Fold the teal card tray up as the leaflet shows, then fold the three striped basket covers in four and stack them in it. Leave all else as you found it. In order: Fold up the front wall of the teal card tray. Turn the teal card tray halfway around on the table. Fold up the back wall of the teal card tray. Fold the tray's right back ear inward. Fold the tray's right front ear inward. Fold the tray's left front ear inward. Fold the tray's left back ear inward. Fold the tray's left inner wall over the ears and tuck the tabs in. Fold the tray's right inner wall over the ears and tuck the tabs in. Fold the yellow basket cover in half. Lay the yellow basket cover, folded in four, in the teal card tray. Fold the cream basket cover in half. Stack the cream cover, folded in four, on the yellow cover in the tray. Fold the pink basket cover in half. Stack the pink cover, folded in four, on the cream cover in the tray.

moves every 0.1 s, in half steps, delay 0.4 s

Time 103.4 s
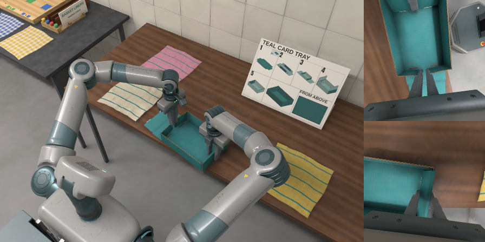C550 R519807464500600500572500431029e553713390 L475796505500600500431500428012e391715503

R510496488498500498490
R508496489498500498490
R506496491498500498490
R505498493498498498492
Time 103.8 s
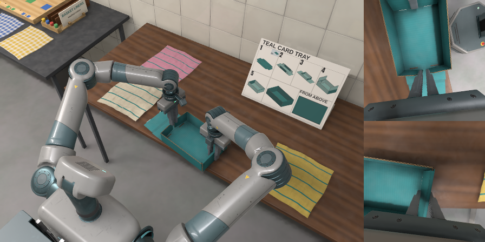C550 R519806463499600501572502431023e554713389 L475796505500600500431500428012e391715503

R505498495496498497493
R503498496498500498493
R500498498498500498495
R498498498500500500495
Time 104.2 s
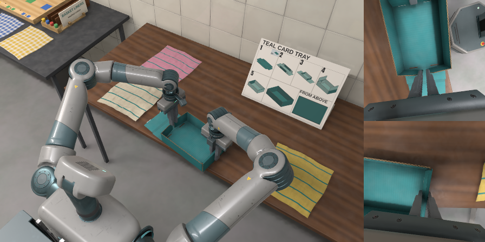C550 R520806462498600501572502431014e555713387 L475796505500600500431500428012e391715503

hold
hold
R498502500
R498506500
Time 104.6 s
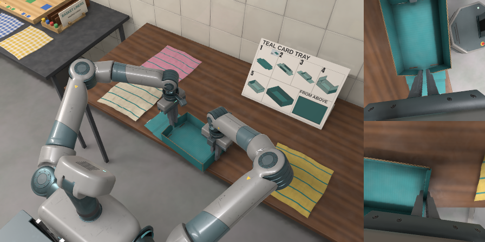C550 R521806462500600500572500431009e554713388 L475796505500600500431500428012e391715503

R498510500
R498516500
R498520500
R498526500
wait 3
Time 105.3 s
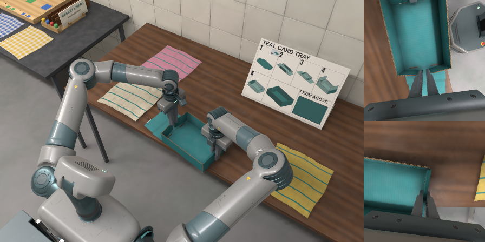C550 R521806462500600500572500431009e554713388 L475796505500600500431500428012e391715503

R498516500 L500496498
R498510500 L498484500
R498504500 L498464502496500497500
R498500500 L493450503495498495486e480482498
